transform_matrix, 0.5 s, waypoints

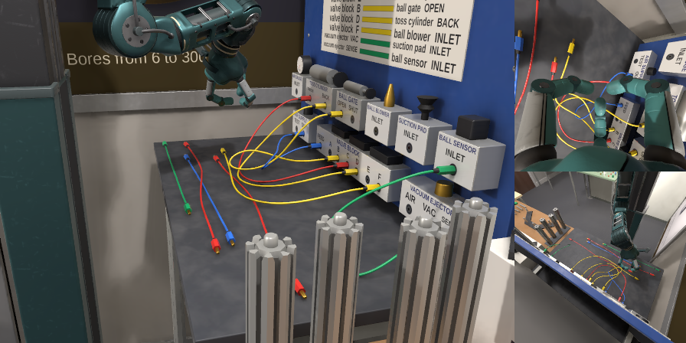R 305 214 155, 36 45 -82, 93 -18 32, 22, tips 0 -19 137, 17 10 136, -17 10 137. Base. Camera 55 -895 375, 25 91 -34, 97 -26 1
matrix: 0.005 0.931 0.364 0.305 0.876 -0.180 0.448 0.214 0.483 0.316 -0.817 0.155; gripper: 0.022; thumb: 0.000 -0.019 0.137; index: 0.017 0.010 0.136; middle: -0.017 0.010 0.137
base: 0.000 0.000 0.000

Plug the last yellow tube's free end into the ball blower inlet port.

matrix: -0.197 0.956 0.216 0.278 0.847 0.055 0.528 0.271 0.493 0.287 -0.821 0.076
base: 0.000 0.000 0.001
